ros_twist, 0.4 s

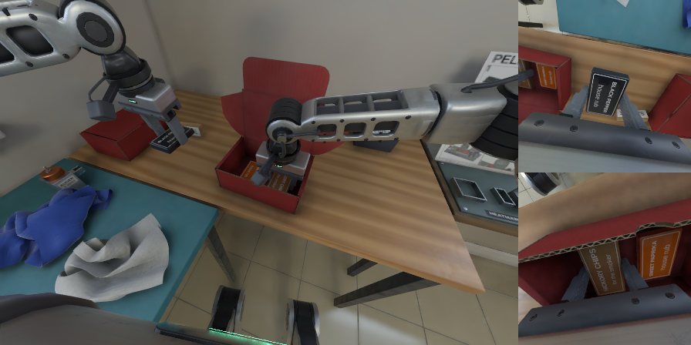R 423 1 21, 17 -4 -99, 25 97 0, 57. L 419 269 147, 17 -4 -98, 25 97 0, 55. Base. Head 9 48. Camera 118 12 390, 66 10 -74, 16 -99 0

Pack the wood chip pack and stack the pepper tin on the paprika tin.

right_twist: {linear: {x: -0.001, y: 0.000, z: -0.004}, angular: {x: 0.00, y: 0.00, z: 0.00}}
right_gripper: {position: 0.068}
left_twist: {linear: {x: 0.000, y: 0.000, z: 0.000}, angular: {x: 0.00, y: 0.00, z: 0.00}}
left_gripper: {position: 0.053}
cmd_vel: {linear: {x: 0.000, y: 0.000}, angular: {z: 0.000}}
head: {pan: 0.00, tilt: 0.00}
